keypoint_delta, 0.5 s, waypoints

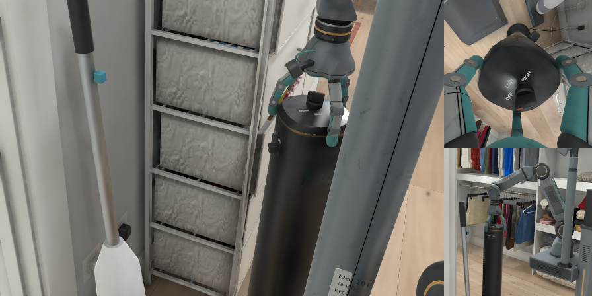R 203 427 786, 1 100 -1, -24 1 97, 132, tips 0 -72 148, 65 39 147, -66 35 147. Camera 1313, 5 54 84, 100 -8 0

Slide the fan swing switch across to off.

R439471522526478468518518484t500490499i506502500m495505500
